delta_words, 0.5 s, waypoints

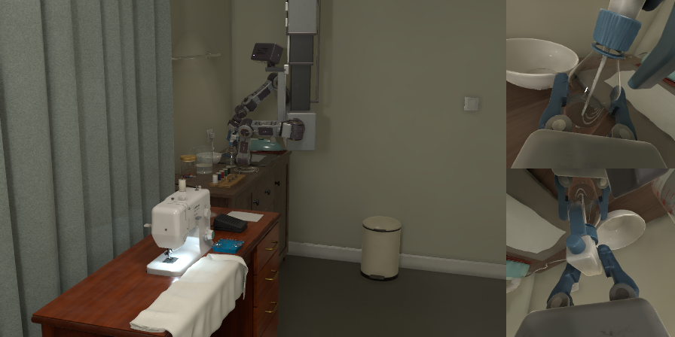R -131 600 3447, -34 90 28, -63 0 -77, 20. L -132 704 3451, -53 6 84, 85 1 53, 62. Base. Camera 776, 0 22 97, 100 0 0

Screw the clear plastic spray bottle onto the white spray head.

R right 3 down 1 near 1 tipnear 1 cw 21 tipright 1 close 20 L left 2 away 1 tipright 1 close 9 B500500500
